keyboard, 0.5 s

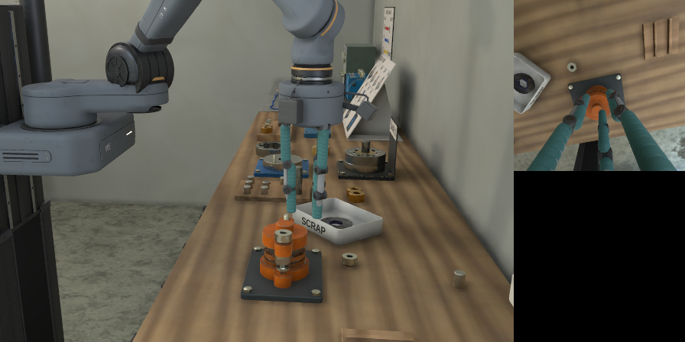R 84 309 871, 0 100 -1, 43 -1 -90, 39. Base. Camera 1295, 0 28 96, 100 0 0

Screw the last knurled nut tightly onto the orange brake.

> d50 f15 w37 q57
